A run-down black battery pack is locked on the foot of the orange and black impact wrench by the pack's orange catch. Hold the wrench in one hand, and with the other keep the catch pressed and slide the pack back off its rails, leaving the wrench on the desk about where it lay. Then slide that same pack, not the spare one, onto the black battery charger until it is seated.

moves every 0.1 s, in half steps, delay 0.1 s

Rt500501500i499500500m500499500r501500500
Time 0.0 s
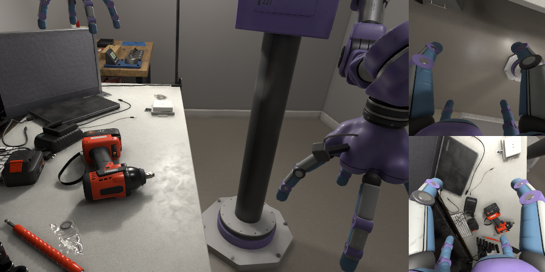C528 R402522479500600500559500420195t500390679i609500679m500609679r391500679 L565578342500600500408500539195t500610679i610500679m500390679r390500679

R497498507500504500500t500512500i488500500m500488500r512500500
R492494520503512499500
R489494532503522497500t500510500i489500500m500489500r511500500
R489496537503530497500t500506499i490500499m500490499r510500499
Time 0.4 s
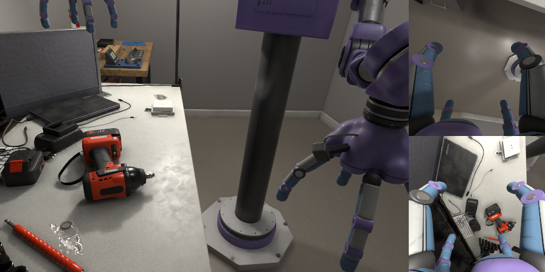C528 R401522482500600501555501416177t500401679i598500679m500598679r402500679 L565578342500600500408500539195t500610679i610500679m500390679r390500679

R493504534503534497500t500505500i489500500m500489500r511500500
R497530523504536495500t500505500i489500500m500489500r511500500
R503560510504536495500t500507500i495500500m500495500r505500500
R505588504503532497500t500508500i496500500m500496500r504500500
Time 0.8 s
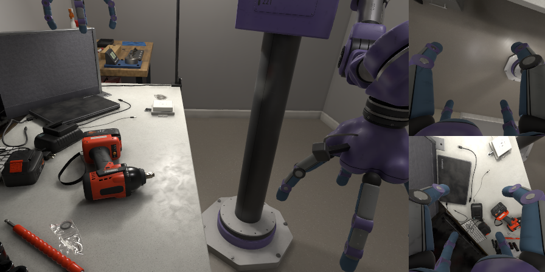C528 R400525487504600502532501405159t500408679i586500679m500586679r414500679 L565578342500600500408500539195t500610679i610500679m500390679r390500679

R507602503503528497500t500509500i497500500m500497500r503500500
R509612504503528497500t500503501i489500500m500489500r511500500
R512616507503530497500t500499500i498500500m500498500r502500500
R517618511502532496500t500499500i497500500m500497500r503500500
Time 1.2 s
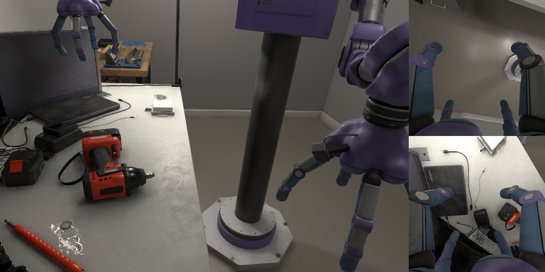C528 R402547488507600503510502401144t500416679i580500679m500580679r420500679 L565578342500600500408500539195t500610679i610500679m500390679r390500679

R522616515502532496500t500502500i504500500m500504500r496500500
R526612521503532497500t500503500
R527606524503532497500i502500500m500502500r498500500
R522586520501526498500
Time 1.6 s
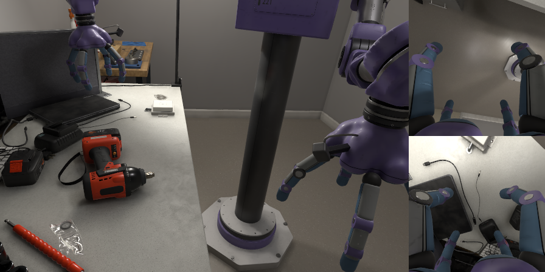C528 R407572492511599503486505401145t500417679i582500679m500582679r418500679 L565578342500600500408500539195t500610679i610500679m500390679r390500679

R517560516501518498500
R511532509501510498500
hold
hold
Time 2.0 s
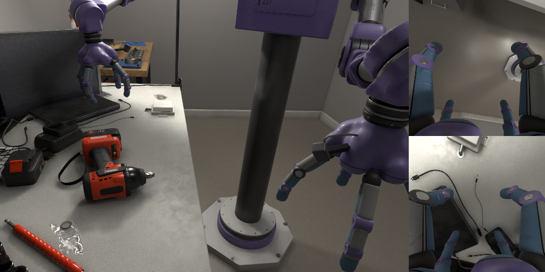C528 R410583495513599502475506403145t500417679i582500679m500582679r418500679 L565578342500600500408500539195t500610679i610500679m500390679r390500679

hold
R496500488492500493500
R494500472481500484500
R492496451468504474500
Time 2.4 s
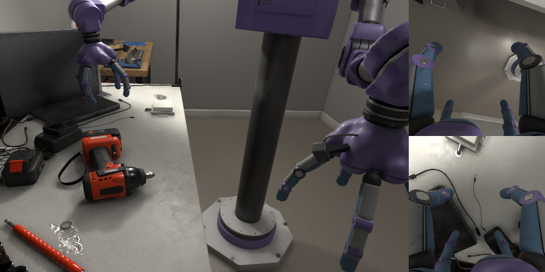C528 R410583493516599498475503403145t500417679i582500679m500582679r418500679 L565578342500600500408500539195t500610679i610500679m500390679r390500679

R490488433455506468500
R492476419446510469500
R495466412441512470500
R498456409440516473500
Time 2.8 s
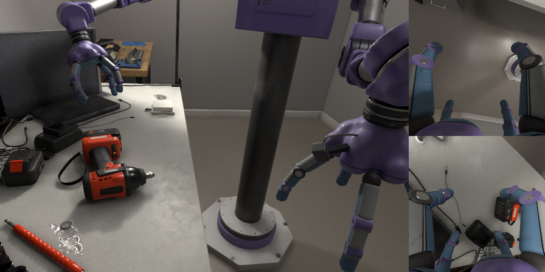C528 R409579478536587466468478408145t500417679i582500679m500582679r418500679 L565578342500600500408500539195t500610679i610500679m500390679r390500679

R501450408439520475500
R503446408440524478500
R505446407439526480500
R510448411440530482500
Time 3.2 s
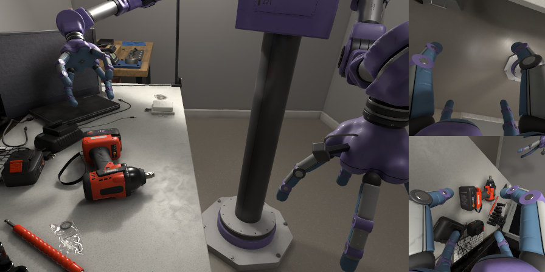C528 R410567457541558430450450429145t500417679i582500679m500582679r418500679 L565578342500600500408500539195t500610679i610500679m500390679r390500679

R514454413443536485500
R515470420451542493500
R514484428458546502500
R511500442470546516500
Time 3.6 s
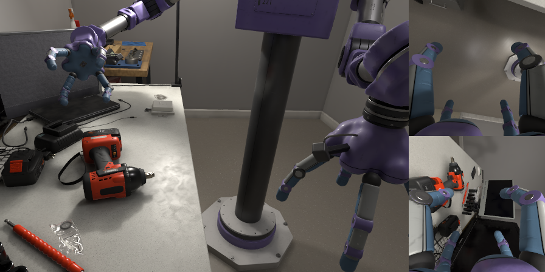C528 R412558439523524406433434467145t500417679i582500679m500582679r418500679 L565578342500600500408500539195t500610679i610500679m500390679r390500679

R506510453479548524500
R499516465490550530500
R495516474497552533500
R494514483502554531500
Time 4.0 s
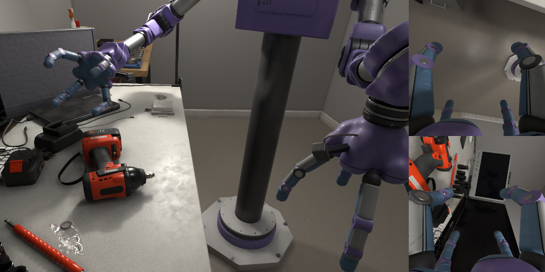C528 R411559430486512402441419499145t500417679i582500679m500582679r418500679 L565578342500600500408500539195t500610679i610500679m500390679r390500679

R494510489506554526500
R493504495511552520500
R492498499516552513500
R494494498520548499500
